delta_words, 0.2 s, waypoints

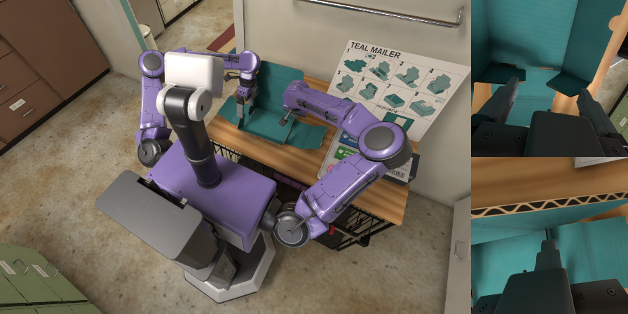R 217 718 653, 21 90 38, 87 1 -49, 0. L -2 710 695, -9 98 -15, -47 -17 -87, 92. Base. Camera 798, -6 85 53, 100 7 0

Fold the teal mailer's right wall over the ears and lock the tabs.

R right 1 down 4 away 1 tipaway 0 L right 5 down 9 away 10 tipnear 2 tipleft 1 close 4 B500500500
